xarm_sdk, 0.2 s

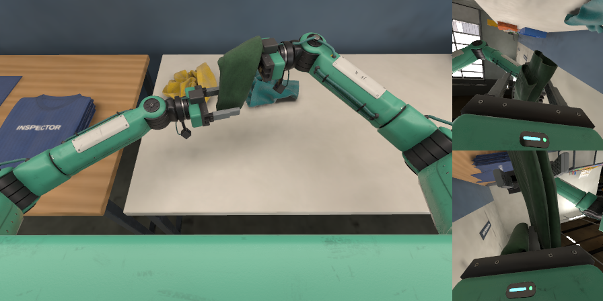R 591 -9 327, -23 97 0, -97 -23 1, 6. L 569 -16 227, 23 -97 0, 97 23 0, 75. Base. Head 0 57. Camera 126 0 664, 54 0 -84, 0 -100 0
right.set_servo_cartesian([590.5, -9.0, 327.2, 51.6, 89.5, 154.7])
right.set_gripper_position(50)
left.set_servo_cartesian([569.2, -15.6, 227.4, 164.3, 89.7, 87.8])
left.set_gripper_position(583)
base.move(0.0, 0.0, 0.0)
head.move(-0.1, 57.3)

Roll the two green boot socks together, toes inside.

right.set_servo_cartesian([590.5, -8.9, 327.2, 46.9, 89.6, 150.1])
right.set_gripper_position(44)
left.set_servo_cartesian([569.3, -15.4, 227.5, 145.0, 89.7, 68.5])
left.set_gripper_position(274)
